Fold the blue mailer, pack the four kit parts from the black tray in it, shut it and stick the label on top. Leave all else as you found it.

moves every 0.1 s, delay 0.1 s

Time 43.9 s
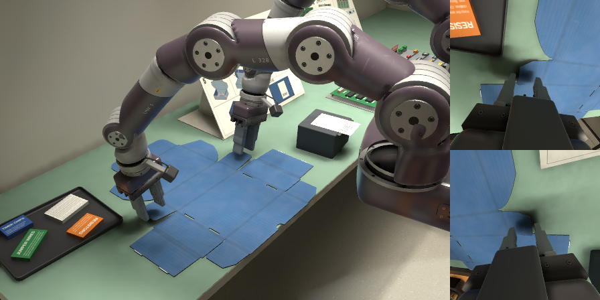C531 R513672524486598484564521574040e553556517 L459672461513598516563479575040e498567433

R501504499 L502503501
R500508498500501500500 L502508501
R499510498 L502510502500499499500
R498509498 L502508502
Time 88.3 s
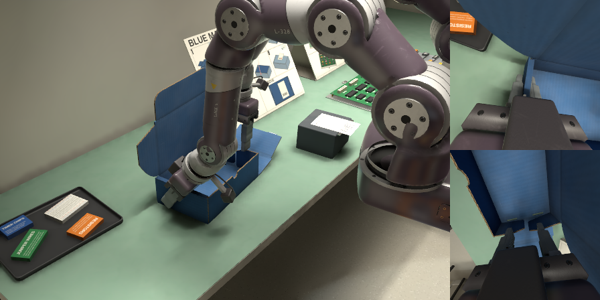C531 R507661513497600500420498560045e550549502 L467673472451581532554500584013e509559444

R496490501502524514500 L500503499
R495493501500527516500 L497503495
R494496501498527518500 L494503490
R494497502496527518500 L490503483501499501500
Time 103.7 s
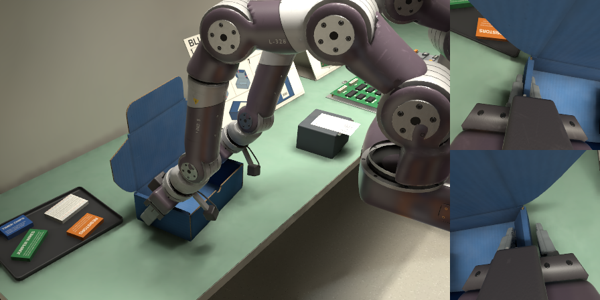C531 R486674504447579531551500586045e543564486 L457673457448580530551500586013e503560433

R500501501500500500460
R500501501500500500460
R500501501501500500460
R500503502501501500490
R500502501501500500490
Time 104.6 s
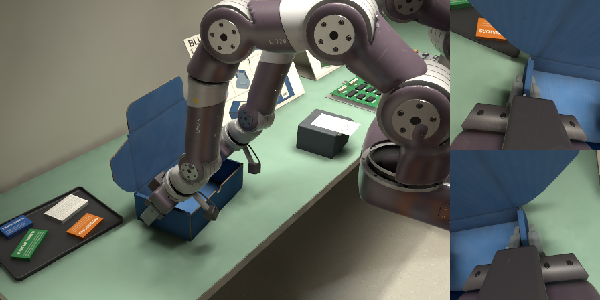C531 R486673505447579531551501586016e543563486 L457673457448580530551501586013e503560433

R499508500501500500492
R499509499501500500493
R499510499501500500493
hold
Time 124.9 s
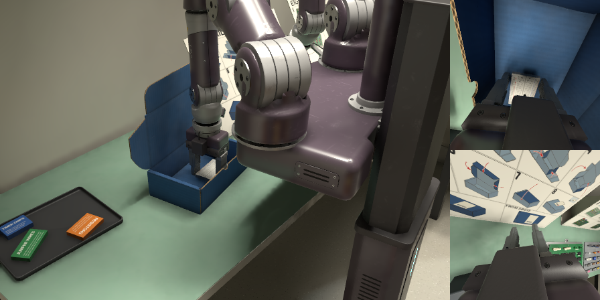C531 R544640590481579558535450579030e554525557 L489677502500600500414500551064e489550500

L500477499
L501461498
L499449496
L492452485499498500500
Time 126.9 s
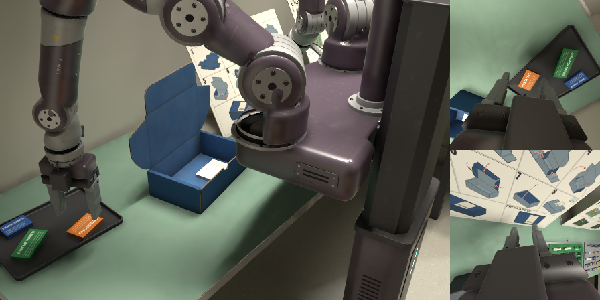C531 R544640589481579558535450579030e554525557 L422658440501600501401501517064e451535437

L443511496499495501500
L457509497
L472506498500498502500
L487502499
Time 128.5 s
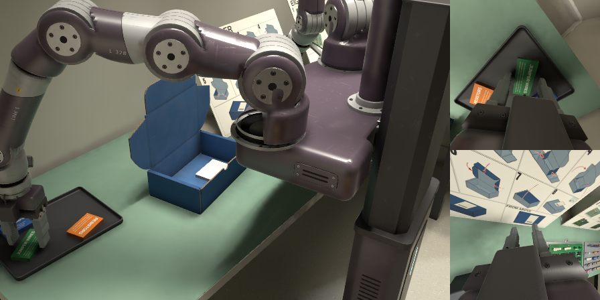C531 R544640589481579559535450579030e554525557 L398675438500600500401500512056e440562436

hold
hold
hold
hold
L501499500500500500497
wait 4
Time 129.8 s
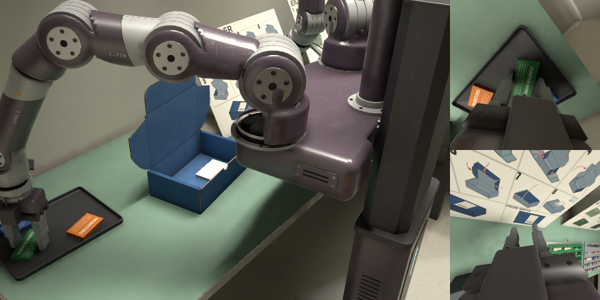C531 R544640589481579559535450579030e554525557 L398676438500600500401500512050e440563436

L501499500500500500497
hold
L500499499500500500497
hold
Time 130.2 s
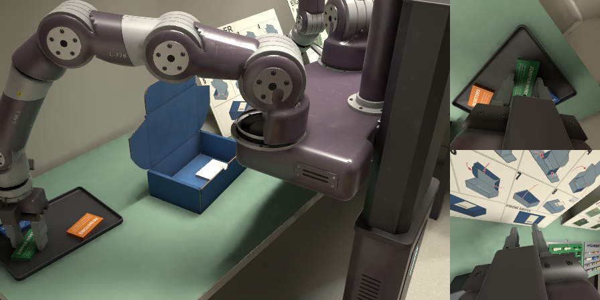C531 R544640589481579559535450579030e554525557 L398676438500600500401500512044e440563436

L501499500500500500497
hold
L501499500500500501497
hold
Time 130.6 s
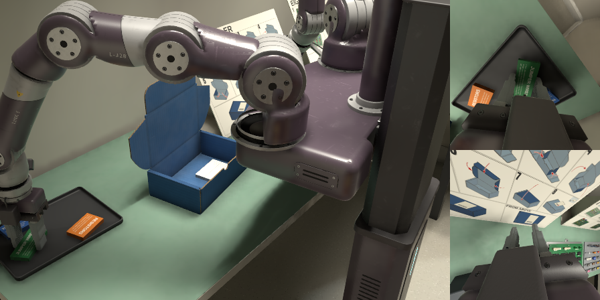C531 R544640589481579559535450579030e554525557 L398676438500600500401500512039e440564436

L501499500500500500497
L501498500
L501489500
L503478500
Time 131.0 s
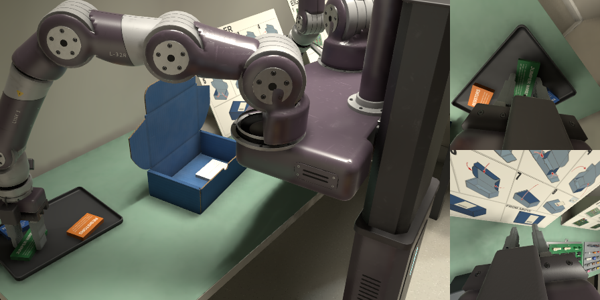C531 R544640589481579559535450579030e554525557 L398676438500600500401500512039e440563436

L515468500500502500500
L530463501500503500500
L545470502500505500500
L556480503500507499500
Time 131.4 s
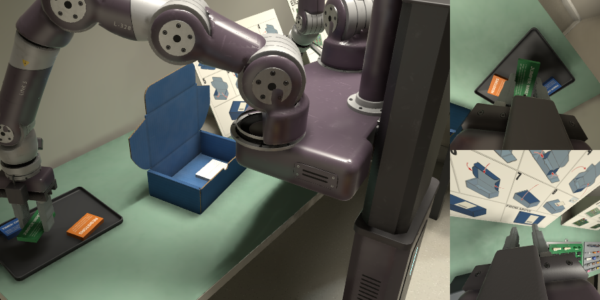C531 R544640589481579559535450579030e554525557 L407662439499600500401499515039e444549436

L560484503500507499500
L561485503500507499500
L562486505500507499500
L561487509500508499500
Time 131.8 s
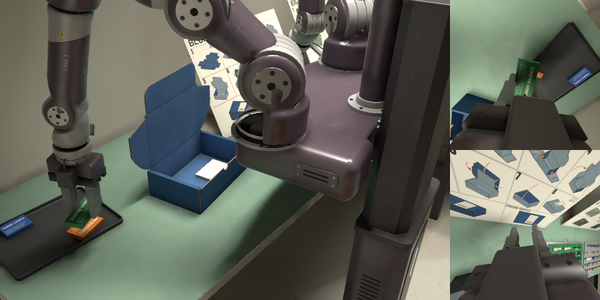C531 R544640589481579559535450579030e554525557 L432656440499600500403499525039e453533438

L555490519500508499500
L547494529500507499500
L541498538500506499500
L538501545500506499500
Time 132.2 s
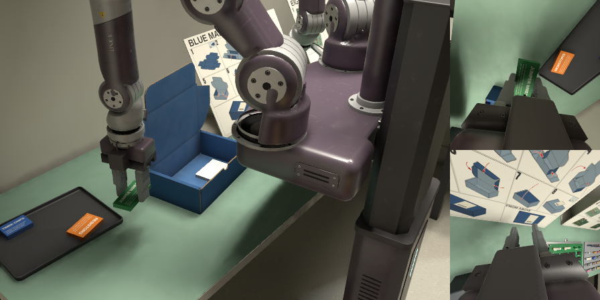C531 R544640589481579559535450579030e554525557 L454652450499600500407499536039e462526446

L536501549500507499500
L535501551500507499500
L535502549500507499500
L533501547501507500500
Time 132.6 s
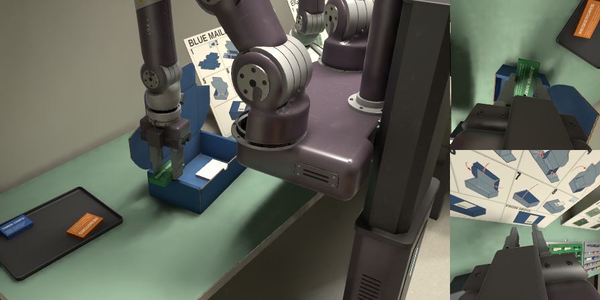C531 R544640590481579559535450579030e554525557 L470653472500600499411500545039e472526467

L526500538501505500500
L518500526501503499500
L508499514501502499500
hold
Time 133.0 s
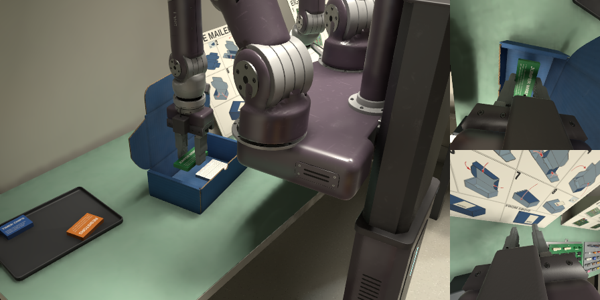C531 R544640590481579558535450579030e554525557 L481654486500600500414500551039e484527480

hold
hold
hold
hold
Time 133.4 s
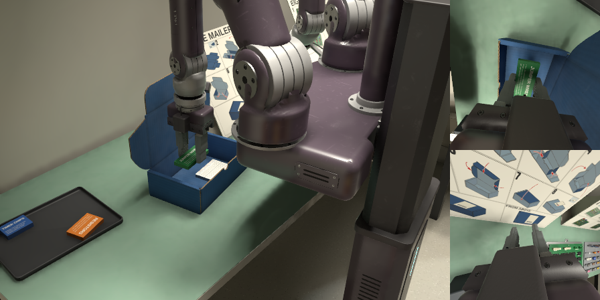C531 R544640590481579558535450579030e554525557 L480654487500600500414500551039e485527480

hold
L501499499
L500503499
L500512499
L500522499
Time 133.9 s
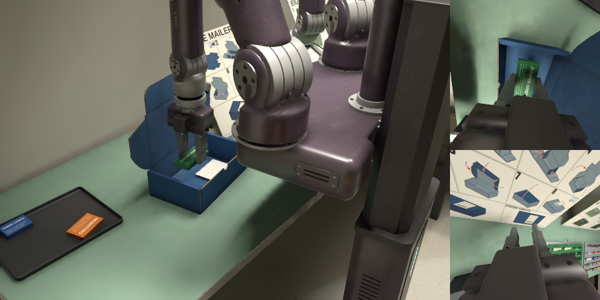C531 R544640590481579558535450579030e554525558 L480655487500600500414500551039e485528480

L500532499e487532517
L500537499e486536519
L500534499e488534515
L501526498e492527511
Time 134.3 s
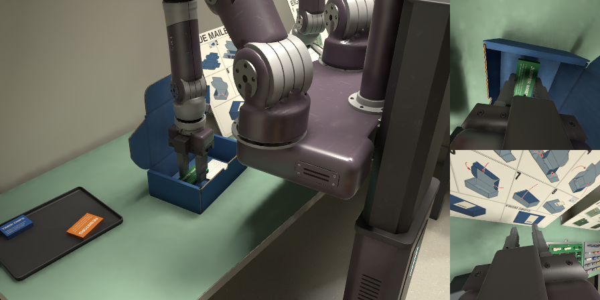C531 R544641590481579558535450579030e554525558 L480670487501600500414501551039e481541486

L501517498
L501510499
L500505499
hold
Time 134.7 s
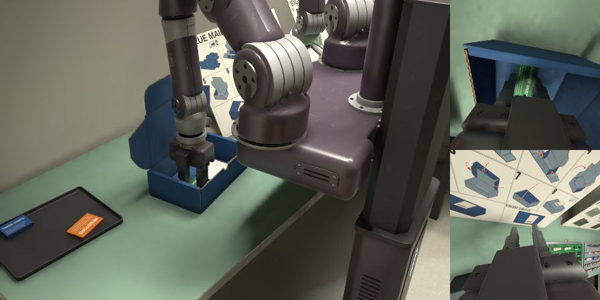C531 R544640590481579558535450579030e554525558 L480677487500600500414500551039e478550490

hold
L500500499500500500540
L500500499500500500540
L500499499500500500540
L501499499501500500511
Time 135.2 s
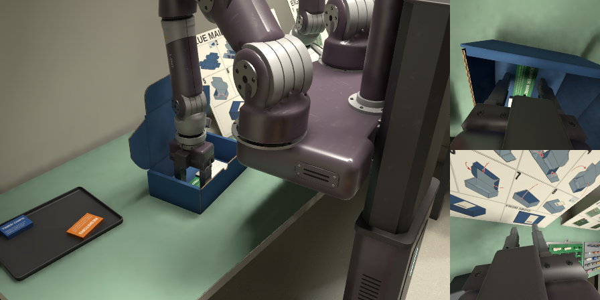C531 R544640590481579558535450579030e554525558 L480677487500600500414500551074e478550490

L501499499
L500491498
L500480498
L500463499
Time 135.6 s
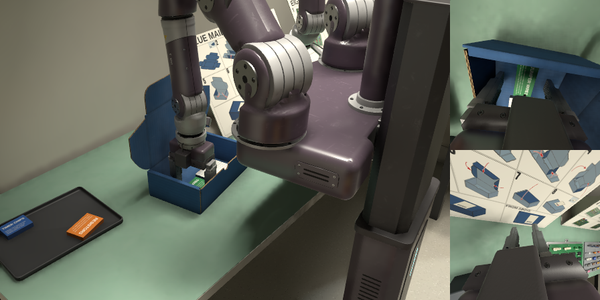C531 R544640590481579558535450579030e554525558 L480676487500600501414500551085e478549489

L500450499
L493450488499501500500
L484459475499503501500
Re500500501 L479477468500504500500e495479459
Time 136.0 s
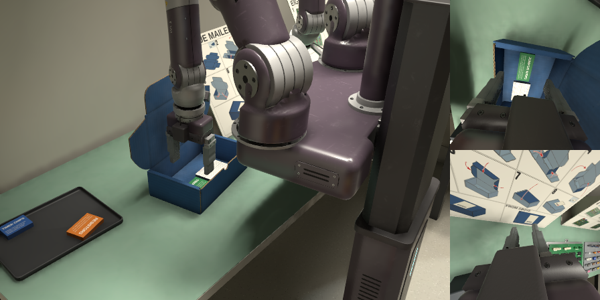C531 R544640590481579558535450579030e554525558 L479657485500600501414500552085e482530480

L477493465499505499500
L475498464499505499500
L471499458500506499500
L467500453500507500500
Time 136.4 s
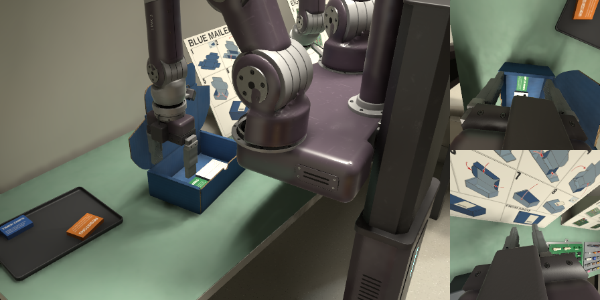C531 R544640590481579558535450579030e554525558 L469651470500600500418500557085e475525465

L463499451500508500500
L463499453500511500500
L466501465499517500500
L470502480499522500500
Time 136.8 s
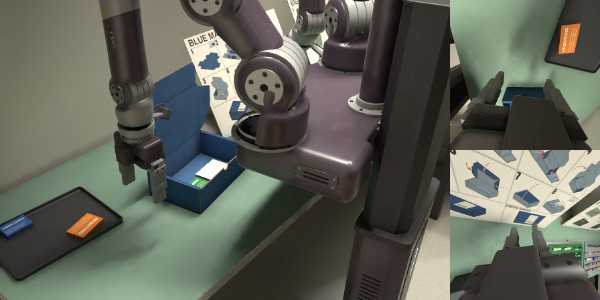C531 R544640589481579558535450579030e554525558 L455652450500600501426499568085e462526447

L475501491500524501500
Re500500498 L479502497501525500500e523513490
L480503501501525500500
L485503502501526498500
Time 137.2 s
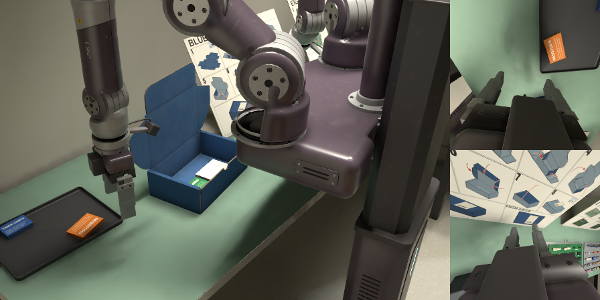C531 R544640590481579559535450579030e554525559 L444655444499600499453500588085e457528442

L484503504501527499500
L486506505500526500500
L488506506500524501500
L489505505500524501500
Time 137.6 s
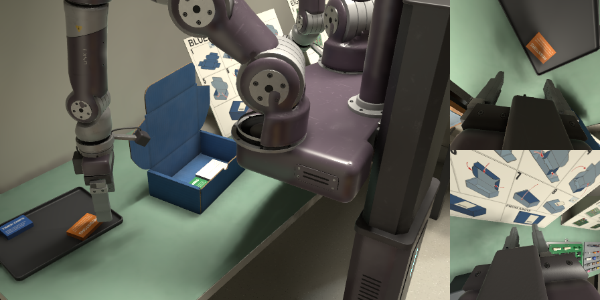C531 R544640589481579559535450579030e554525557 L438657446501600500491500600085e456532443

L489504505500524500500
L488505505500524500500
L487505506501524500500
L488505506501525500500
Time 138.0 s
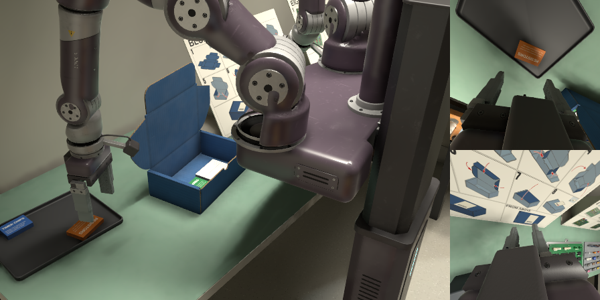C531 R544640589481579559535450579030e554525557 L432659448500600500527500596085e453535444

L488504505500524501500
L489504505500524501500
L491503504500519501500
L494503503500513500500
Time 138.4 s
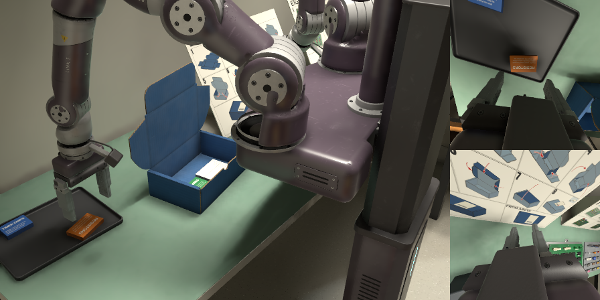C531 R544640589481579559535450579030e554525557 L427661451500600500561500579085e451539446

L497501502500507500500
hold
hold
L501499499
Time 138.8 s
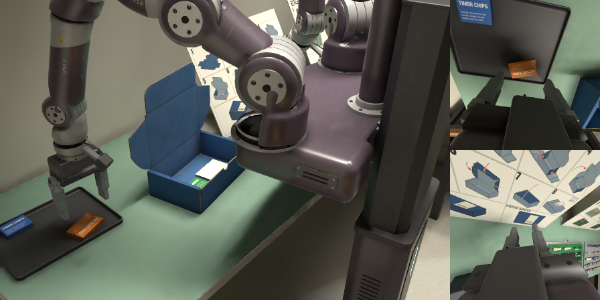C531 R544640589481579559535450579030e554525557 L425662452500600500571500571085e451540447

hold
hold
L500500499500497500500
L499502499500493500500
L499504499500488500500
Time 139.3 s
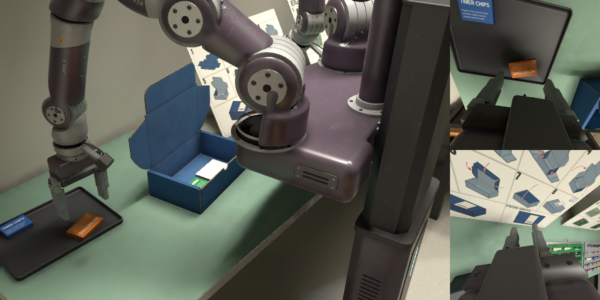C531 R544640589481579559535450579030e554525557 L425662452500600500568500573085e450540446

L499505498500484500500
L498508498500483501500
L498512498500484501500
L499519498500489500500
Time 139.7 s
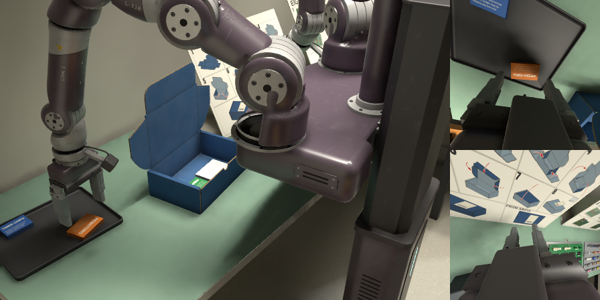C531 R544640589481579559535450579030e554525557 L424666452500600500549500587085e449543446

L500524499500495500500
L501521500
L501514500
L501507499
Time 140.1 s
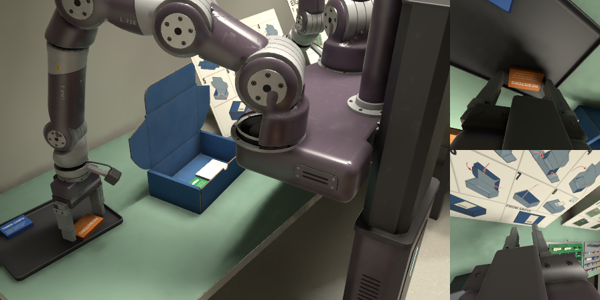C531 R544640589481579559535450579030e554525557 L423675451500600500543500591085e446551447

hold
hold
L501499500501499500497
hold
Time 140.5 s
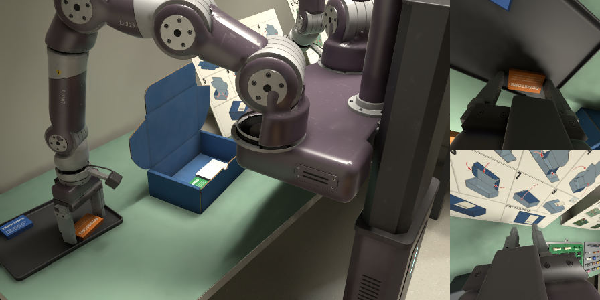C531 R544640589481579559535450579030e554525557 L423676451500600500543500590085e445553447

L501499500500500500497
hold
L500499499500500500497
L500499499
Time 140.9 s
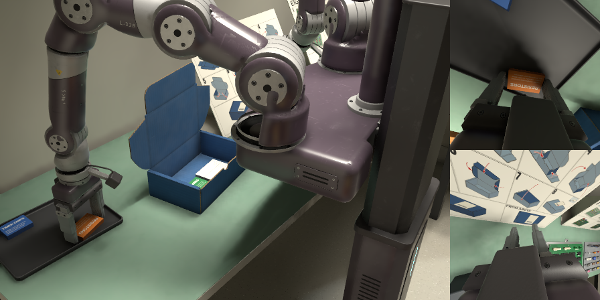C531 R544640589481579559535450579030e554525557 L423676451500600500542500591076e445553447

L501499500500500501497
L501499500
L501499500500500500497
hold
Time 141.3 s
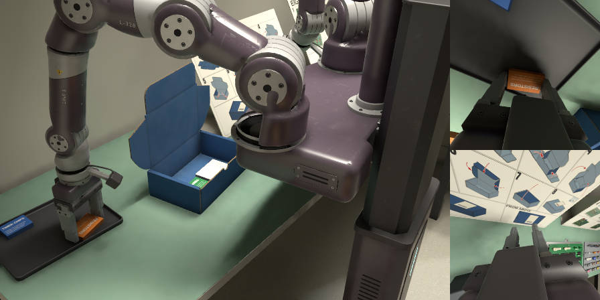C531 R544640589481579559535450579030e554525557 L423676451499600500542500591070e445553447

L501500499500500500497
hold
L501498499500500500497
L500489499
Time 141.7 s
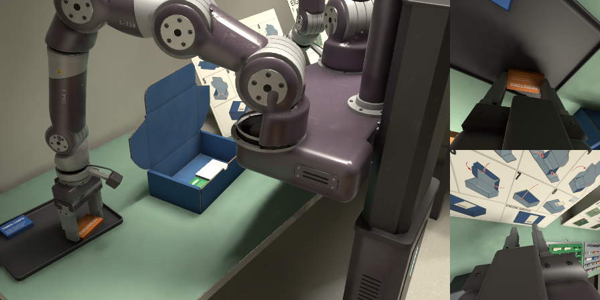C531 R544640590481579559535450579030e554525557 L423676451500600500542500591069e445553447

L501479500500502500497
L507471500500508500500
L513467499500516500500
L517475499500521500497
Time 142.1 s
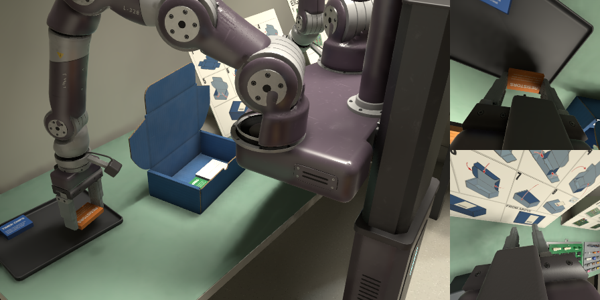C531 R544640589481579559535450579030e554525557 L425667451499600500550500587068e448546446

L519485500500523500500
L519490500500525499500
L519492499500525499500
L520493499500524500500
